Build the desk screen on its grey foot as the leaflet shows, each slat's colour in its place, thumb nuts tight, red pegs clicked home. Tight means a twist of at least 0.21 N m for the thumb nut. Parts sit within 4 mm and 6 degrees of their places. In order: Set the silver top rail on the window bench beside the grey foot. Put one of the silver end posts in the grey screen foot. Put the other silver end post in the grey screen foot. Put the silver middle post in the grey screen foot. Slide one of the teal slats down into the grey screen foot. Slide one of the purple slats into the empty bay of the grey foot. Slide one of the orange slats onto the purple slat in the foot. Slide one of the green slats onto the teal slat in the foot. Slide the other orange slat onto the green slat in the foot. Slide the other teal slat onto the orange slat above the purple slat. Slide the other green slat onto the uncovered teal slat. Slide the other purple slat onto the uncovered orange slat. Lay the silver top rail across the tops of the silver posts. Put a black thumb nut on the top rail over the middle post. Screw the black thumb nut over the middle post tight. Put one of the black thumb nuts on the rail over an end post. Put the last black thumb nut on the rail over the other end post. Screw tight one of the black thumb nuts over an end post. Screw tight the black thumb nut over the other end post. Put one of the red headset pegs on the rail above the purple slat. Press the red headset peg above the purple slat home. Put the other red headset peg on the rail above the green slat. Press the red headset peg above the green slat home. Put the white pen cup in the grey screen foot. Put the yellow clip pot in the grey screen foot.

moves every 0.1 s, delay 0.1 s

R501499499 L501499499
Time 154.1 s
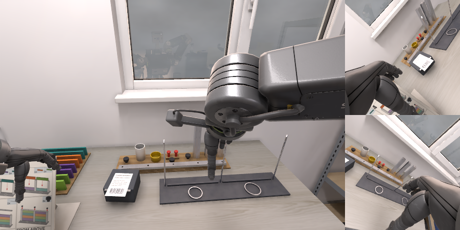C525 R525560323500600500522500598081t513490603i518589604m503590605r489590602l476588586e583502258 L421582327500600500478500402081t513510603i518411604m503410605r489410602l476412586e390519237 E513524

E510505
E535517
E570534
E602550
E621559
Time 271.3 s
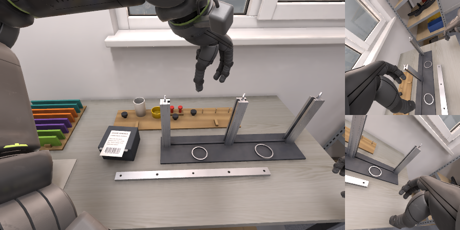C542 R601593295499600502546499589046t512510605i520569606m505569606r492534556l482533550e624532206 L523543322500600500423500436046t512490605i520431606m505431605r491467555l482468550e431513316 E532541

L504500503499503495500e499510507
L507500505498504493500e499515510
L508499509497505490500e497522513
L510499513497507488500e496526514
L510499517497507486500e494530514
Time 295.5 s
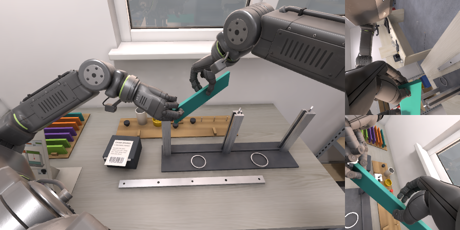C542 R526567350513599505434505575022t513522604i520557605m506556605r492534556l482533550e578528270 L507572333573551545448500585002t514469604i520453606m505454605r491464547l482465543e403576305 E532541

Rt500504500i500496500m499496500
hold
Rt500502500i500496500m500496500
Rt500498500i500496500m500496500
Ri500496500m500496500
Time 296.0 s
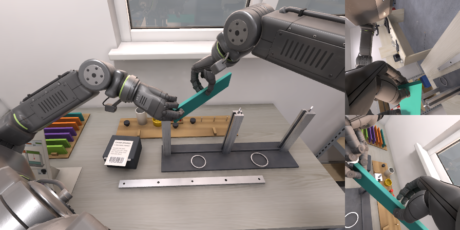C542 R526567350513599505434505575016t513524604i520553605m505552605r492534556l482533550e578528270 L507572333573551545448500585002t512469604i520454606m505454605r491464547l482465543e403576305 E532541

Ri500496500m500496500
Ri500495500m500495500
Ri500495500m500496500 Lt504463477i494524486m499519487
Ri500495500m500495500
Ri500495500m500495500
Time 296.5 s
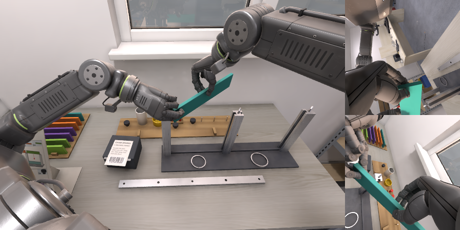C542 R526567350513599505434505575012t513521604i520546605m505546605r492534556l482533550e578528270 L507572333573551545448500585002t512469604i520454606m505453605r491464547l482465543e403576305 E532541

Rt500505499i500499499m500500499r500500499
Rt501511498i499498498m500499498r500500498l501500498
Rt501517496i498496497m499497497r500500497
R501500499501500501500t502518495i498494497m499494497
R501499498503501503500t501515495i498493497r500500498l501500498
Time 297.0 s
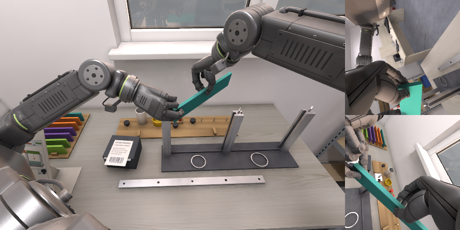C542 R526567350513599505434505575005t513526604i519544604m505544604r492534554l482533549e579528270 L507572333573551545447500585002t512469604i520454606m505453605r491464547l482465543e403576305 E532541

R502499498505502506500t501515495i498491497m500493497r500500498
R502498498507503507500r500500498l500500498
R502498498507502508500r500500498l500500498
R502498498507502507500r500500498l500500498
R501498498505502506500
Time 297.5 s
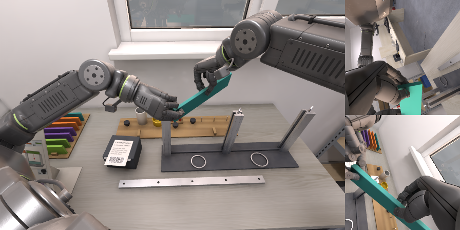C542 R526567350505599513436494576004t512526604i518543605m505543604r492534551l482533546e583529268 L507572333573551545447500585002t512469604i520454606m505453605r491464547l482465543e403576305 E532541

R501499498m499493496r500500498l500500498
hold
Lt506463477m498520487
Ri499493497m500492496r500501499l500501499
hold
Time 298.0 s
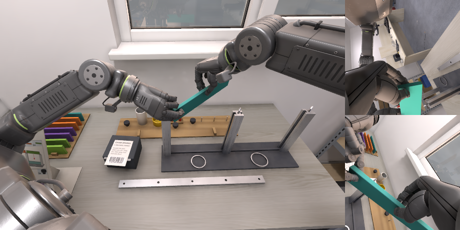C542 R526567350502599516437489577004t512526604i518543605m504543604r492534549l482533544e586530266 L507572333573551545447500585002t512469604i520454606m505453605r491464547l482465543e403576305 E532541

hold
L501499498t502479491i497513494m499511494
Rr499501499l500501499 L501500499t499500500i500501500m500501500
Lt500501500i500499500m500499500
Lt500501500i499498500m499498500
Lt500501499i499498499m499498499
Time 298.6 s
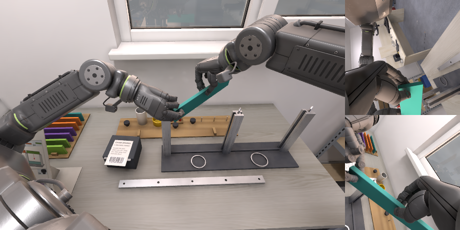C542 R527567350502599516437489577004t512526604i519543605m505543604r491535547l482535543e586530266 L507572333573551545448500585006t512471605i521453606m506452606r491464547l482465543e403576305 E532541

L499498497t500502499i499497499m500497499
L494495494t500506499i499492499m500494499r500502502l500502502
L488490490t500505500i500494500m500495500r500501502l500501502
L482486487t500503501i500496500m500497500r500502505l501502505
R502499498 L478486487501499500500t500500501r500500504l501501503
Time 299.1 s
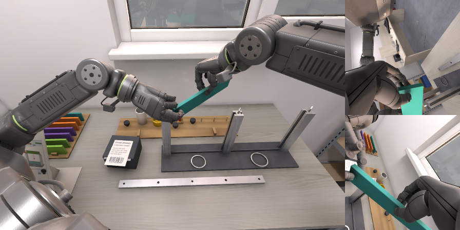C542 R527567350502599516437489577004t512526604i519543605m505543605r491535547l482535543e586530266 L505571332573551545448500585017t512476604i520446605m506446605r491465549l481466544e403578304 E532541

R509499499500502500500 L476496500501493499500r500501503l500500502
R518499500500505500500 L476508516502485497500r500500502l500500501
R532499503500509501500 L474520533503476496500l500500501e500536469
R543499504500512502500 L472527544505470495500r500500502e500536464
R554498506500515502500m499491495r500501499 L468531548506466496500l500500501
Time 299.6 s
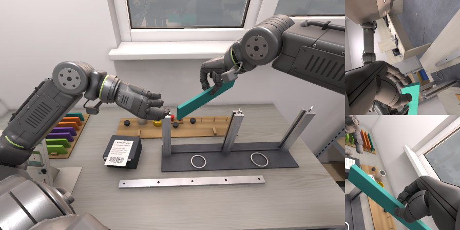C542 R532567351502599516441489580004t512526604i519543605m505543605r491535547l482535543e589530265 L496571335568548556437500577018t512476605i520445605m506446605r491466553l482467548e403590296 E532541

R561498506500517502500 L466531549506465496500r500500502l500500501
R565498507500518502500e519500486 L463531548506464497500l501500501
R566499507500519502500e518500485 L461530546505464498500l501500501
R566499507500519502500e515500488 L459530543505463499500
R566499507500519502500 L458528540504463500500l500500501
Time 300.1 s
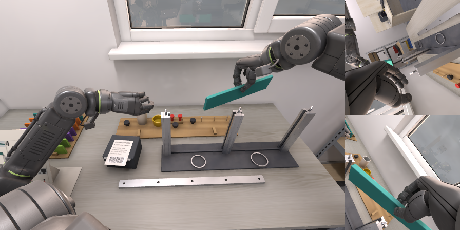C542 R556566354502599515462487592004t512526604i519543605m506543604r491536547l482535542e597530259 L480583357536539585408500539018t512476605i520445605m506446605r491466555l482467549e405603281 E532541

R566498507500519502500 L456527537504463500500
R565500507500518502500 L454525534502463500500e524528488
R561507507501517501500 L451524530501463500500e530531491
R553517506501515501500 L449523526500463500500e535531496
R537528504501511500500 L448523522499463500500e538529498
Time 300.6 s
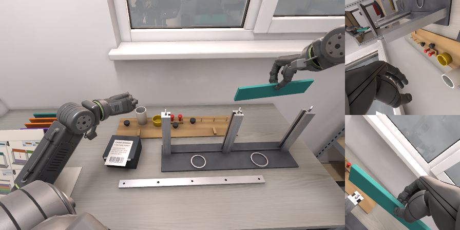C542 R583567358503599514488487598004t512526604i519543605m506543604r491536547l482535542e602532256 L460595373488536593401500487018t512476605i520445605m506446605r491466556l482467550e412612274 E532541

R521535501 L447522518498463499500e539526502
R508533499t501515495i500494497m499491494 L446521513496463498500e540523505
R502526498500501500500 L445521508495463497500e539520508
R500515498 L446521504494464496500e539517511
Ri499495498m497490494 L447521500494464494500e537514513
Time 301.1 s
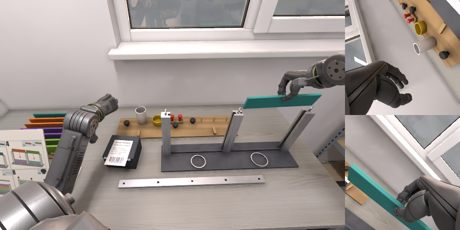C542 R593580359504599514498486599004t513526604i520543604m507543604r491536547l482535542e604538255 L436605380445541573420500440018t512476605i520445605m506446605r491466556l482467550e426623274 E532541

L450523496494465492500
L452524493495465491500
Ri498495498m499491495 L456527491495465490500
L460529489496465489500
L467532488497466489500
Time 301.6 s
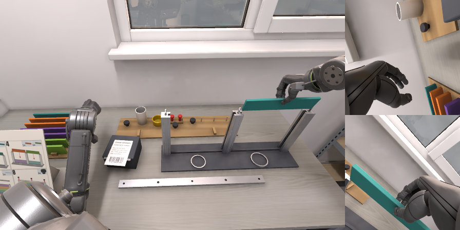C542 R593581359504599514498486599004t513526604i520543605m506543604r491536547l482535542e605539256 L414615378423553535459501409018t512476605i520445605m506446605r491466556l482467550e440627278 E532541

Rm497490494 L473533488498469489500
L479530491499475491500
L482525493499483494500
L483520496500490497500
Rm499492495 L482518497
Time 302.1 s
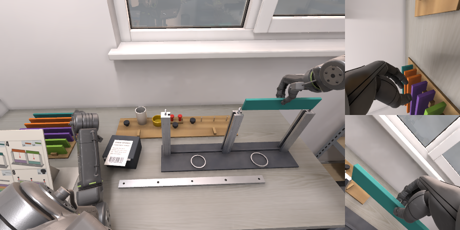C542 R593581359504599514498486599004t513526604i520543605m505542604r491536547l482535542e604539255 L402629373424565501499500400018t512476605i520445605m506446605r491466556l482467550e450628283 E532541

L483515498
L485512499
L490507499500500500500
hold
hold
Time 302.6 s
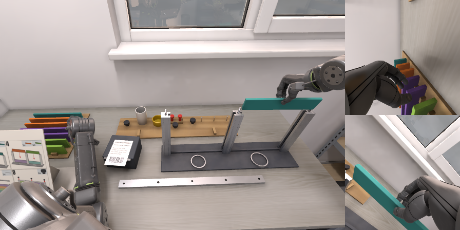C542 R593581359504599514498486599004t513526604i520544605m503542604r491536547l482535542e605539255 L395636372425566498503500400018t512476605i520445605m506446605r491466556l482467550e448628283 E532541

hold
R500499499499497500500
R499499499498493501500
R499499499498491502500
R499498499498491502500
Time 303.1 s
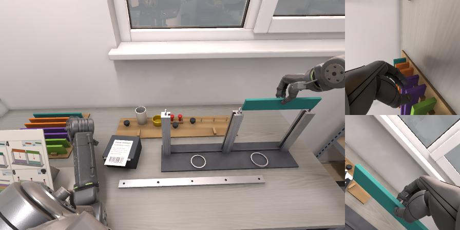C542 R593581359502599513494488599004t513526604i520544605m503542604r491536547l482535542e604539256 L395636372425566498503500400018t512476605i520445605m506446605r491466556l482467550e448628283 E532541

hold
hold
hold
hold
R500501498
R500503497
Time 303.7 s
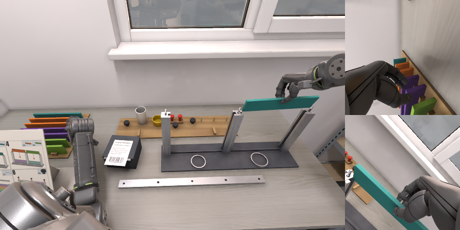C542 R593581359500599511488489599004t513526604i520544605m503542604r491536547l482535542e604541257 L395636372425566498503500400018t512476605i520445605m506446605r491466556l482467550e448628283 E532541

R500505497
R500505497
R500504496
R500502494t499515495i498493497m501493496
R499502495499500499500
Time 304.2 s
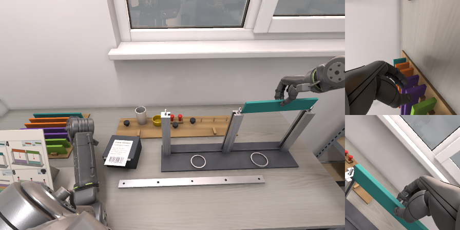C542 R592583359500599511488489599004t513526604i520544605m503542604r491536547l482535542e605542256 L395636372425566498503500400018t512476605i520445605m506446605r491466556l482467550e448628283 E532541

R498501497498500499500
R497501500497500500500
R496501502497500501500
R497502502498500502500
R499503501499500502500
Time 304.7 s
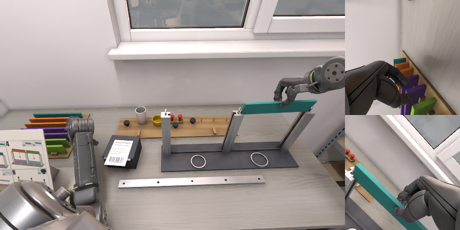C542 R592584358501600508488492599004t512526604i519544605m505542604r491536547l482535542e604542257 L395636372425566498503500400018t512476605i520445605m506446605r491466556l482467550e448628283 E532541

R500503498499500502500
R500502497498500501500
R501502498495500501500
R501502501493500500500
R501504505490500501500
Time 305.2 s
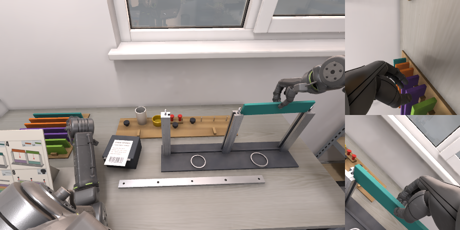C542 R592585359498600505488494599004t512526604i519543605m505542604r491536547l482535542e603543259 L395636372425566498503500400018t512476605i520445605m506446605r491466556l482467550e448628283 E532541

R501505507488500501500
hold
R500502501495500500500
hold
hold
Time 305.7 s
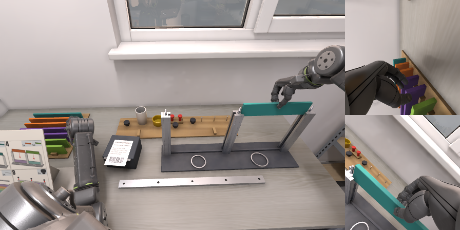C542 R592587360497600492488508599004t512526604i519543605m505542604r491536547l482535542e593546266 L395636372425566498503500400018t512476605i520445605m506446605r491466556l482467550e448628283 E532541

hold
hold
R500507498
R500516498
R500531498
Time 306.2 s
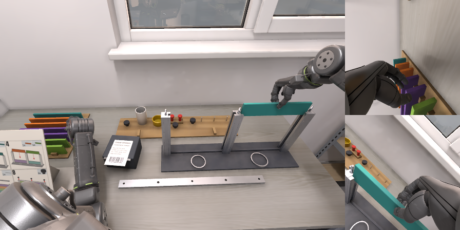C542 R592588361497600492488508599004t512526604i519543605m505542604r491536547l482535542e593546267 L395636372425566498503500400018t512476605i520445605m506446605r491466556l482467550e448628283 E532541

R501541498e501519502
R500549498e500522502
R500553497
R500554497
R500555497
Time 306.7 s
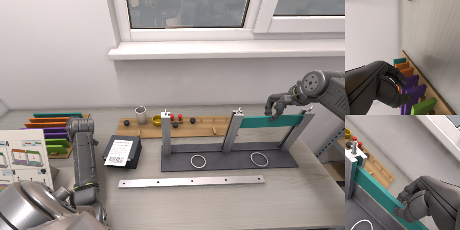C542 R592605361497600492488508599004t512526604i519543605m505542604r491536547l482535542e594553267 L395636372425566498503500400018t512476605i520445605m506446605r491466556l482467550e448628283 E532541

R500554498
R500553498
R500547498500501499500
R499540497
R500530497
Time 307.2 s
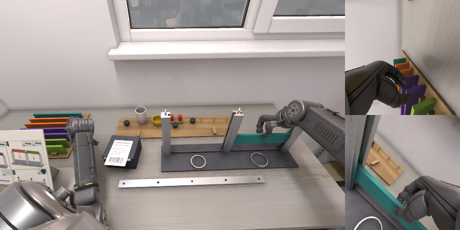C542 R592627360497600492488508599004t512526604i519543605m505542604r491536547l482535542e590567268 L395636372425566498503500400018t512476605i520445605m506446605r491466556l482467550e448628283 E532541

R500521497
R500511498
hold
hold
R500499497
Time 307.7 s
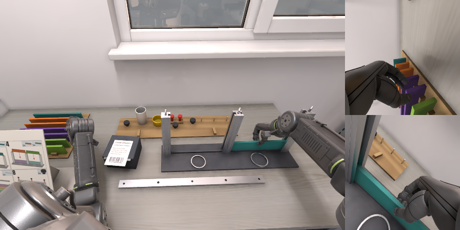C542 R592637360498600492489508599004t512526604i519543605m505542604r491536547l482535542e585573270 L395636372425566498503500400018t512476605i520445605m506446605r491466556l482467550e448628283 E532541

hold
hold
hold
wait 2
R500498497
hold
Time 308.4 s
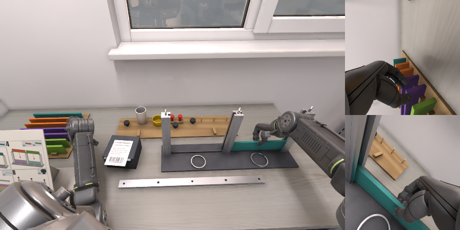C542 R592637360498600492489508599004t512526604i519543605m505542604r491536547l482535542e586573270 L395636372425566498503500400018t512476605i520445605m506446605r491466556l482467550e448628283 E532541

hold
hold
Rt500511496i499495498m499494496 L497501500
Rt500504499i500498499m500498499 L493504500
Rt500499500i500501500m500501500 L490507500
Rt500499500i500501500m500501500 L490508499
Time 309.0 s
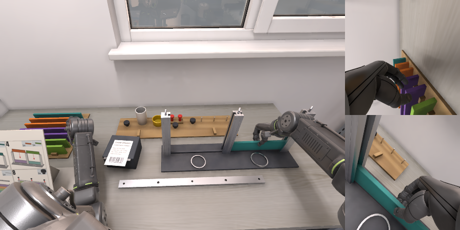C542 R592637360498600492489508599005t512526604i519544605m505543604r491536547l482535542e586572270 L394637373425566498503500400018t512476605i520445605m506446605r491466556l482467550e448628283 E532541

R499499497t500498500i500502500m500502500 L490508499
Rt500498500i500502500m500502500 L492506498
Rt500495500i500508500m500508500r500499501l500500501 L494504499
Rt500492500i500513500m500514500l500499503
Rt500495500m500513501r500499504l501498505 Lm500499501
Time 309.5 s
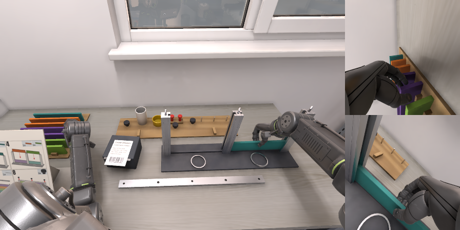C542 R592637360498600492489508599012t512523604i520548605m505547604r491536547l482535542e586573270 L390640373425566498503500400017t512476605i520445605m505447605r491466556l482467550e446628283 E532541

Rt500499500l500499503
Rr500499506 Lm500498501
Rl501499502 L500500499m500497501
R500499499r500499504l501499503
Rr500500502
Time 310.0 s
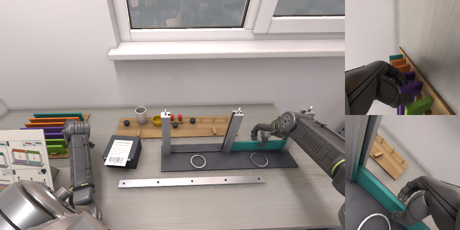C542 R592637360498600492489508599028t512519604i520559605m506559605r491534553l481533547e586573270 L390640373425566498503501400017t512476605i520445605m505448605r491466556l482467550e445628283 E532541

Lt500497500i500502500m500501501
Rl500500501 Lt500494500i500505500m500504500
L499500499m500505500
L499500499t500495500i500505500m500506500
Lt500495500i500505500m500505500
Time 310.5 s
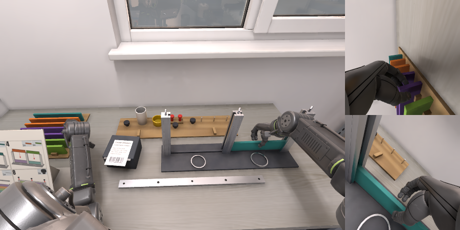C542 R592637360498600492489508599028t512519604i520559605m506559605r491534555l482532550e586573270 L390640373425566498503500400009t512471605i520449605m505450606r491466556l482467550e446627282 E532541

R500499497 Lt500499500i500505500m500500499
Lt500497499i500503500m500502499
Lt502481493i498507497m500509495r500500499l501500499
L500499499t505467483i496515493m499517492r500500497l501500498
Lt507458473i495520489m498521487
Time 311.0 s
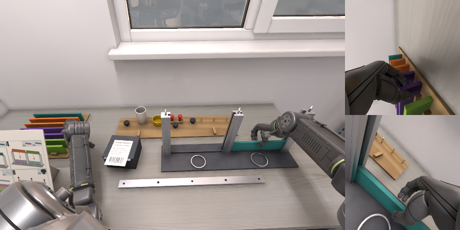C542 R592637360498600492489508599028t512519604i520559605m506559605r491534555l482532550e586573270 L390640373425566498503500400005t512470605i520452606m505453605r491466555l482467550e445627282 E532541

Lt507460473i496520489l500500498
Li497521489m498521487r500500498l500500498
Lr500500498
Li495520489r500500498l501500498
hold
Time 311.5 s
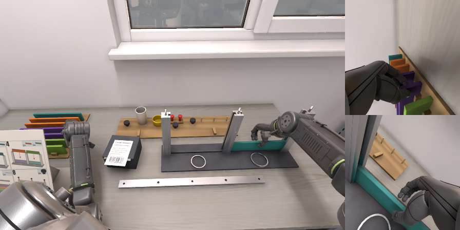C542 R592637360498600492489508599028t512519604i520559605m506559605r491534555l482532550e586573270 L390640373425566498503500400003t512468604i519453605m506453606r491466552l482467546e445627282 E532541

R500494498 L501496499t507461474r500500498l500499498
R500486499 L501491499500500501500
R500479499 L503486499500500502500
R500477499 L504482499500500503500r500499498l500499498
R500481498 L508480499500500504500
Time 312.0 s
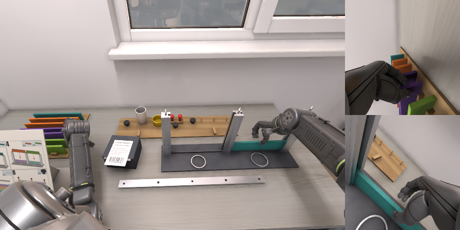C542 R592632360498600492489508599028t512519604i520559605m506559605r491534555l482532550e587571269 L390638373424565498503500400003t513468604i521453605m506453606r492466549l482466544e445627283 E532541

L514479499500500505500
R500494498 L519478499500500507500
L523478499500500507500r500499499
L522479499500500507500
L520482499499500506500
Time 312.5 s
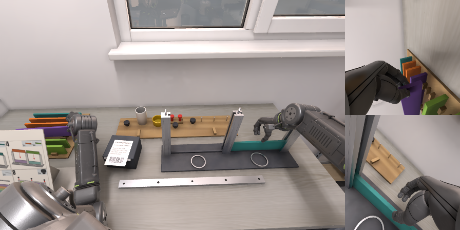C542 R592629360498600492489508599028t512519604i520559605m506559605r491534555l482532550e589568269 L397629373419559498503500400003t513468604i521453605m506453606r492465547l482465543e448628283 E532541

L514486500500499505500
hold
L503496499
L501498499500500501500
hold
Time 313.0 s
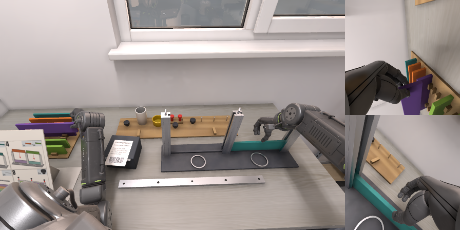C542 R592629360498600492489508599028t512519604i520559605m506559605r491534555l482532550e589568269 L401625373416555497503500400003t513468604i521453605m506453606r492464547l482465543e451628284 E532541

hold
R499491496502498499500e508491498 L503490499500501503500
R497481494503495498500 L505480501500503507500
R496466490504490496500 L510466502500505512500m498522485
R494455487505487495500 L515455504500507517500
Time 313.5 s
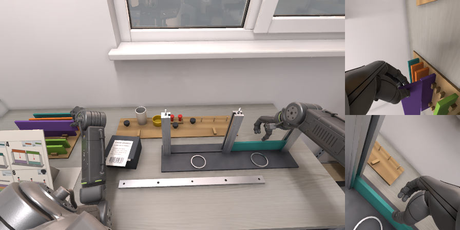C542 R592626360500600494486506599028t512519604i520559605m506559605r491534555l482532550e592566267 L402621373414551499501500400003t513468604i521453605m506453606r492464547l482465543e451628284 E532541

R493444486506484494500 L525446505500509520500
R492437485507482493500e524464480 L534442505501512522500
R492433484507481493500e520464481 L545443504502514521500e503500506
R492432483507480493500e517466481 L552448502503516520500e515502504
R492432483507480493500e513469483 L559453501504517518500
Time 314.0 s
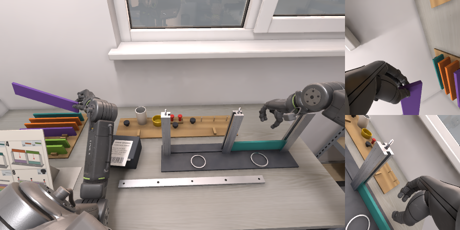C542 R589602355510599504463500593028t512519604i520559605m505559605r491534555l482532550e603551260 L414598377404525514486499401003t513468604i521453605m505453606r492464547l482465543e448627287 E532541

R492432483507480492500 L563458500504518517500
R492432484507480492500 L566464498504519514500
R491432484507480492500 L567469496504519512500
R492432484507481493500 L569474494505520510500
R492433484507481493500e500477490 L571477493505521509500
